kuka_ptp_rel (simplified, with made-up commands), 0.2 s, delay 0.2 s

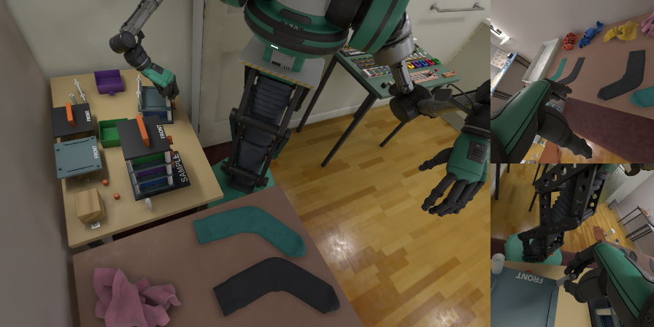R joints -49 51 28 115 94 -89 -107, 168 -358 942, -2 5 -100, -28 96 5, 6, tips 15 37 123, 24 59 125, 6 58 124, -10 43 56, -22 42 51. L joints -2 44 35 124 54 -97 3, 381 430 1175, 1 0 -100, -100 0 -1, 96, tips 15 12 123, 21 -106 124, 4 -106 126, -13 -107 122, -28 -104 102. Torso joints 424. Base. Camera 825 50 1599, -60 -5 -80, -32 93 18

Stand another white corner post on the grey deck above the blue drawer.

R: PTP_REL {A1 0.65, A2 0.11, A3 -1.25, A4 -0.91, A5 -0.35, A6 0.60, A7 -0.53}
R: GRIP(0.0)
L: PTP_REL {A1 0.04, A2 0.03, A3 -0.08, A4 -0.03, A5 -0.02, A6 0.02, A7 0.04}
